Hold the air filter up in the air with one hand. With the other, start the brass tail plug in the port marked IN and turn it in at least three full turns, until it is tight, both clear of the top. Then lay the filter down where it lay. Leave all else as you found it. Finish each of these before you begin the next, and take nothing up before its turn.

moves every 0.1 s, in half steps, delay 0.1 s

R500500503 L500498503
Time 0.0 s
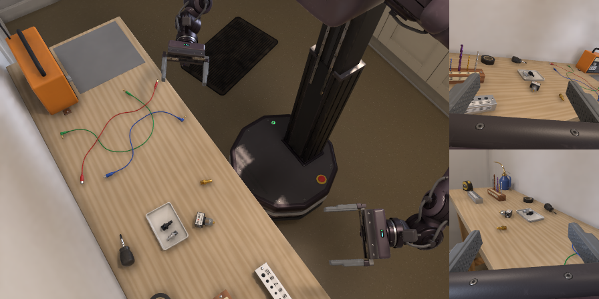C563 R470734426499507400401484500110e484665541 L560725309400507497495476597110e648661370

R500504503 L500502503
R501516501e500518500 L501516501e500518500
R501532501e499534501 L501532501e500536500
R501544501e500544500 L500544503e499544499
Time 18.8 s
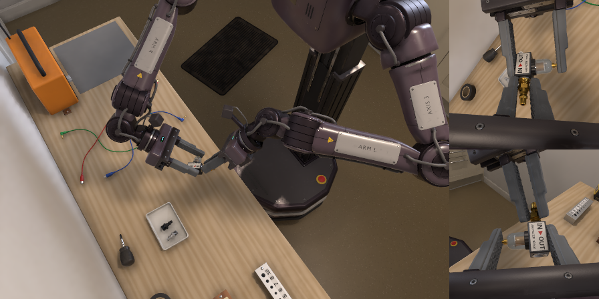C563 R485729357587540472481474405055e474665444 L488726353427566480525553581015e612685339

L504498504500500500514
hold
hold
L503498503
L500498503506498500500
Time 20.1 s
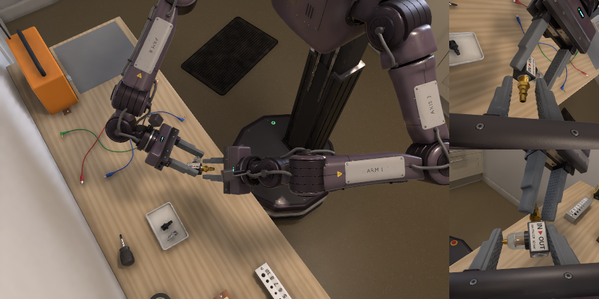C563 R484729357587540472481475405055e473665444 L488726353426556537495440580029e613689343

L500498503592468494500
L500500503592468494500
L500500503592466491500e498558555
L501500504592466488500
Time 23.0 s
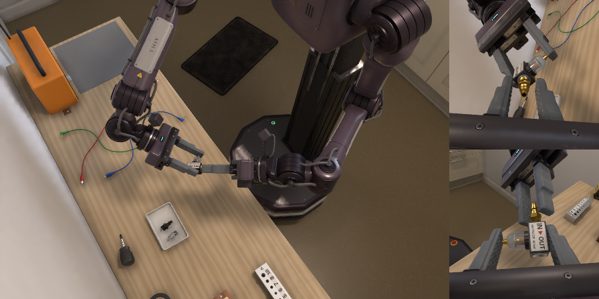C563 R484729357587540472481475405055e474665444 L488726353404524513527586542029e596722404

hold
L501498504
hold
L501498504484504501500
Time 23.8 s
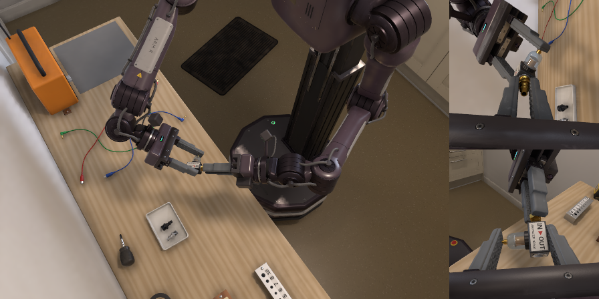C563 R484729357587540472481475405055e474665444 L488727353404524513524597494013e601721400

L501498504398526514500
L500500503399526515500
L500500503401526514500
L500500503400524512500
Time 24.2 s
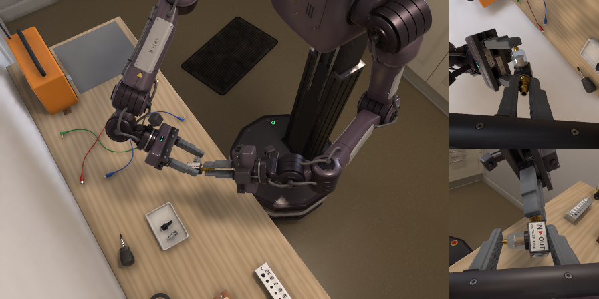C563 R484729357587540472481475405055e474665444 L488727353404524513506565425013e608720395

L501498504400524512500
L503498503398526514500
L500500503399526515500e520490469
L500500503401524514500
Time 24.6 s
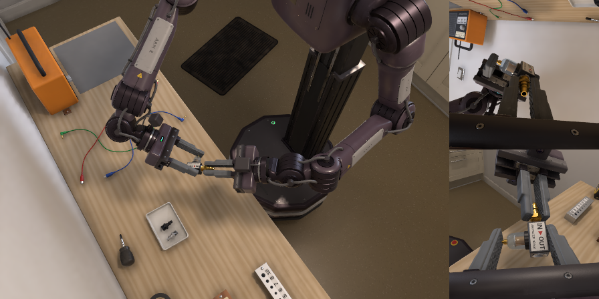C563 R485729357587540472481475405055e474665444 L488727353404524513485493401013e614717389

L500498503400524512500
L500498503398526513500
L501500501399526515500
L501500501401524514500
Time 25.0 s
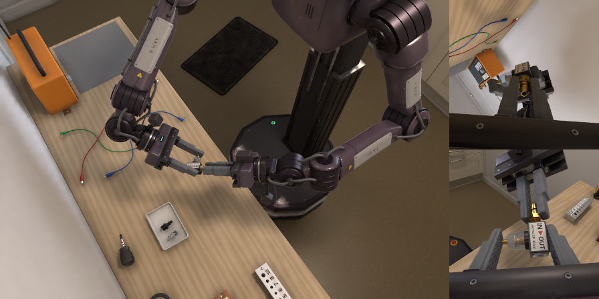C563 R484729357587540472481475405055e474665444 L488727353404524513473426439013e620713381

L500498503401524514500
L500498503398526514500e512480463
L500498503398526514500
L500498503401524514500
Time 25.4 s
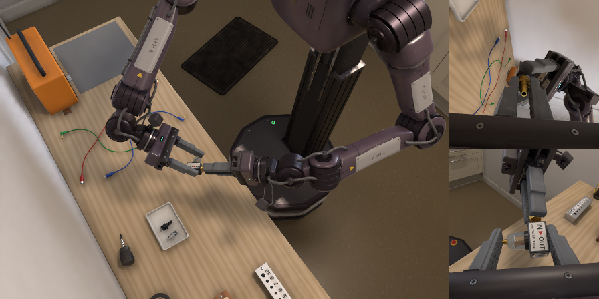C563 R484729357587540471481475405055e474665444 L488727353404525513477404514013e625708373

L500498503401524514500
L501498501399526515500
L501498501399526515500
L500498503401526514500
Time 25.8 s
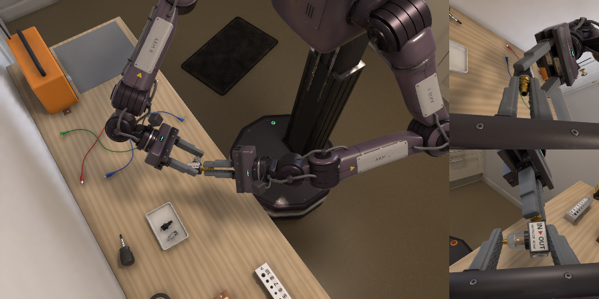C563 R484729357587540471481475405055e474665444 L488727353404525513496441580013e628701364

L500498503401526514500e499476467
L500498503416522512500
L500498503455512505500
L501498504486502503500
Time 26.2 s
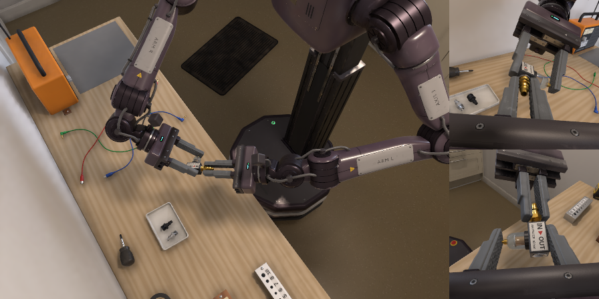C563 R484729357587540471481475405055e474665444 L488727353404525513514503599013e628696359

L501498504499500501500
hold
L500498503500500500510
L500498503
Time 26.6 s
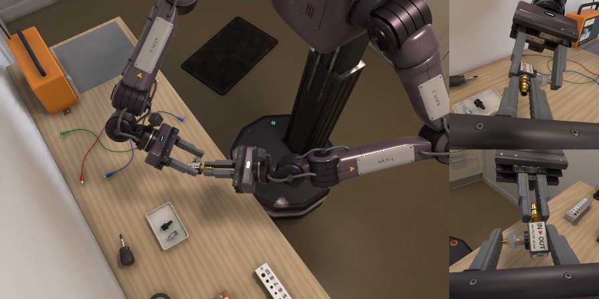C563 R484729357587540472481475405055e474665444 L488727353404525513515505599013e628696359

hold
hold
hold
hold
L501498504517496497500
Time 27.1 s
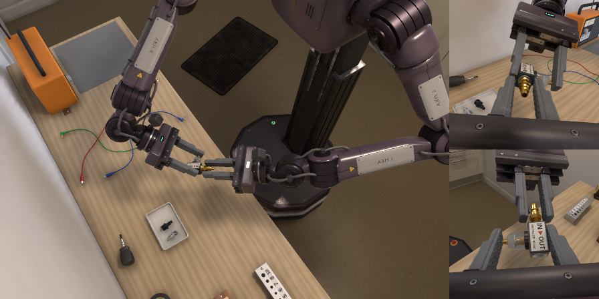C563 R485729357587540472481475405055e474665444 L487727353404525513514505599023e628696359

L501498504557486492500
L500498503586478488500
L501498501596474486500
L501498501599474486500
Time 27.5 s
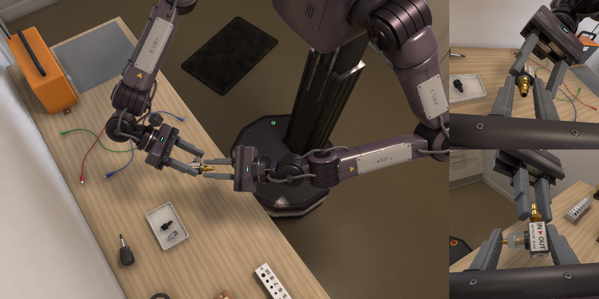C563 R484729357587540472481475405055e474665444 L488727353404525513499450586023e627701364

L501498504601474485500e484536538
L500500503599474486500
L500498503599474486500
L501498501599474486500
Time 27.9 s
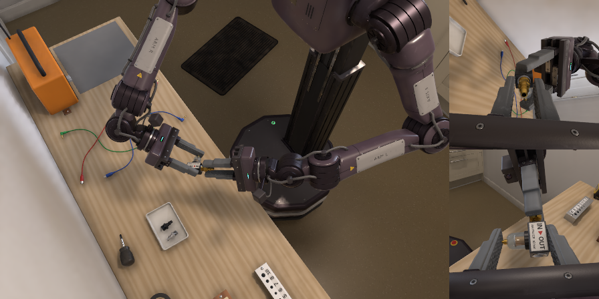C563 R484729357587540472481475405055e473665444 L487727353404525513479405524023e625708373

L501498504599474486500
L501498504601476485500
L500498503601476485500
L500498503599474486500e469524537
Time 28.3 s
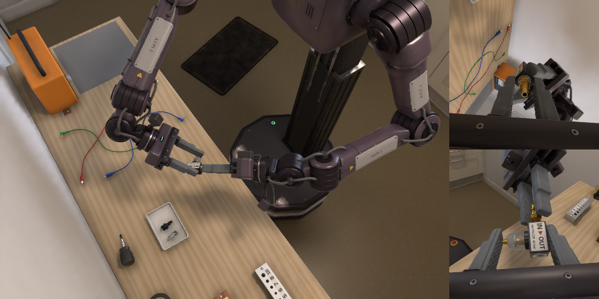C563 R484729357587540472481475405055e473665444 L488727353404525513472425439023e620713380

L500498503599474486500
L500498503599474486500
L500498503599474486500
L501498504599474486500
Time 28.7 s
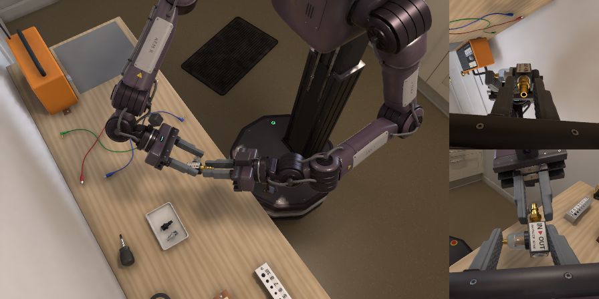C563 R484729357587540472481475405055e474665444 L487727353404525513483483403023e614717389

L501498504599476486500
L500498503601476485500
L501498501601474485500e459514527
L501498501599474486500
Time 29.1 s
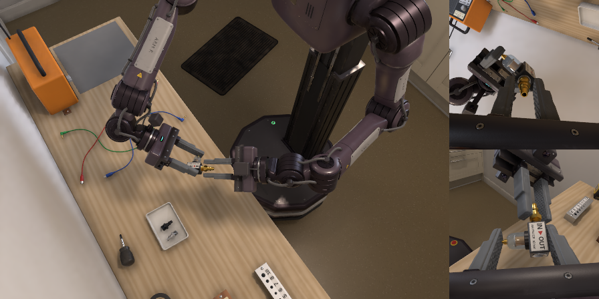C563 R485729357587540472481475405055e474665444 L488727353404525513504557418023e607720396

L500498503600474488500
L500498503601474485500
L501500504599476486500
L500498503599474486500
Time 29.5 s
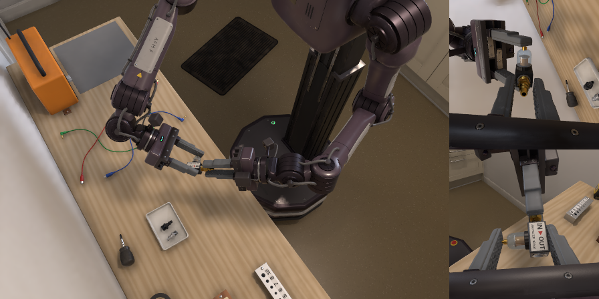C563 R484729357587540472481475405055e474665444 L488727353404525513522596483023e601722401

L500498503601474485500
L501498504585478489500
L500498503544488496500
hold
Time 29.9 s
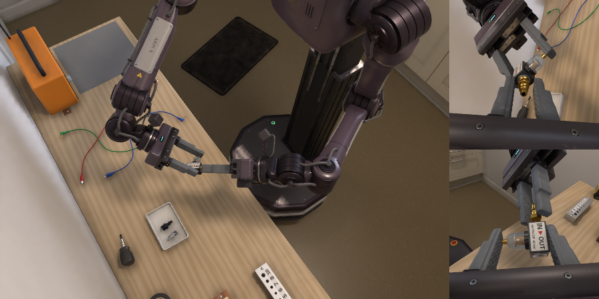C563 R484729357587540472481475405055e474665444 L487727353404524513527586542023e596722405

L501498501500500500500
hold
hold
L501498504500500500477
hold
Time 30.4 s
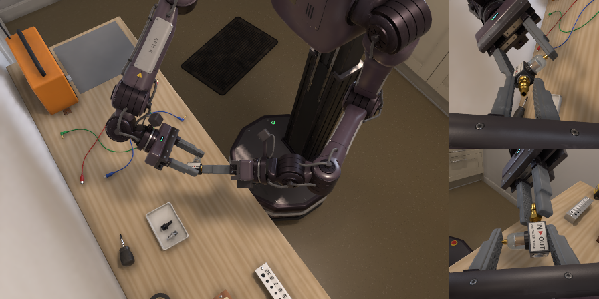C563 R484729357587540472481475405055e474665444 L488727353404524513527586542023e596722404

hold
hold
hold
hold
L500498503483504503500
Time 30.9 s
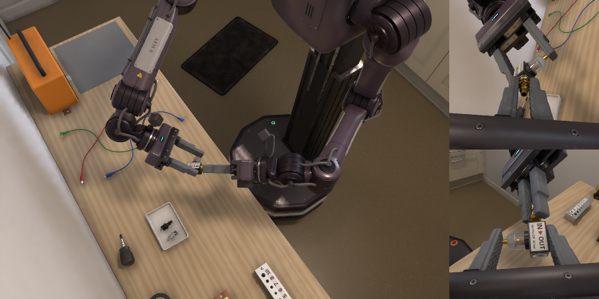C563 R484729357587540472481475405055e474665444 L488727353404524513527586543013e596722404

L500498503443514508500
L500498503412522511500e519498479
L501498501401526514500
L503498503400526512500
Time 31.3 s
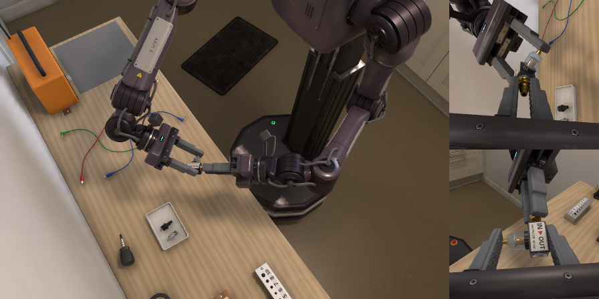C563 R484729357587540472481474405055e474665444 L487727353404524513524597494013e600722401

L501500504400524512500
L500498503399526515500
L500498503399526515500
L500498503400524512500e521492473
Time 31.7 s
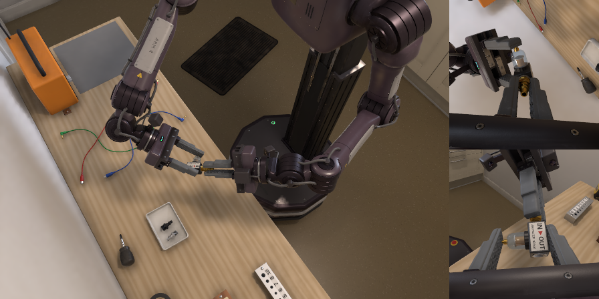C563 R484729357587540472481475405055e474665444 L488727353404524513506565425013e608720395

L500498503400524512500
L500500503401526514500
L501500501399526515500
L501498501398524514500
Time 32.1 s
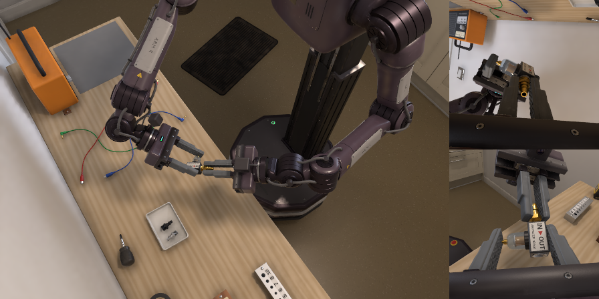C563 R484729357587540472481475405055e474665444 L487727353404524513485494401013e614717388

L500498503398524514500
L500498503399526515500e517486466
L500498503401524514500
L500498503401524514500
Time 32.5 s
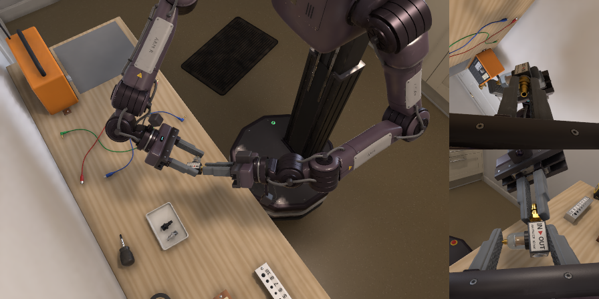C563 R484729357587540471481475405055e474665444 L487727353404524513473426439013e620714381

L500498503399526515500
L501498501398526514500
L500498503398524514500
L500498503399524515500
